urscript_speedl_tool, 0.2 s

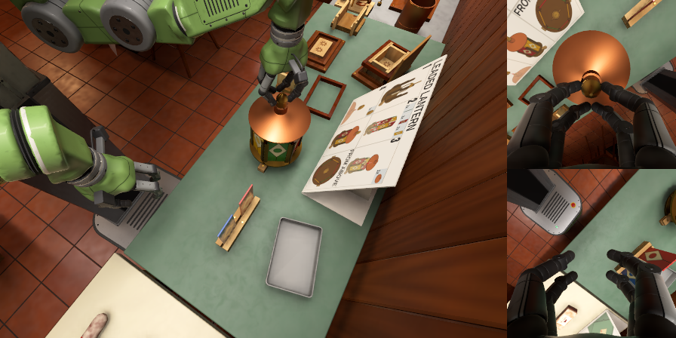R -249 491 179, 7 99 12, 96 -10 25, 47, tips 18 -32 147, 18 31 147, -18 31 147, -18 -31 147. L 58 453 413, 0 100 0, -95 0 -30, 26, tips 18 21 146, 18 -21 147, -18 -8 146, -18 8 146. Base. Camera 703, -1 91 42, 100 1 0

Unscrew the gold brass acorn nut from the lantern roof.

speedl(in_tool([0.000, 0.000, 0.000, 0.00, 0.00, 0.00]), a=5) # right
rq_move(161) # right
set_thumb([0.000, 0.000, 0.000]) # right
set_index([0.000, 0.000, 0.000]) # right
set_middle([0.000, 0.000, 0.000]) # right
set_ring([0.000, 0.000, 0.000]) # right
speedl(in_tool([0.007, -0.037, 0.000, 0.00, 0.00, 2.22]), a=5) # left
rq_move(177) # left
set_thumb([0.000, 0.028, 0.000]) # left
set_index([0.000, -0.033, -0.005]) # left
set_middle([0.000, -0.068, 0.000]) # left
set_ring([0.000, 0.069, 0.000]) # left
set_base([0.000, 0.000, 0.00])
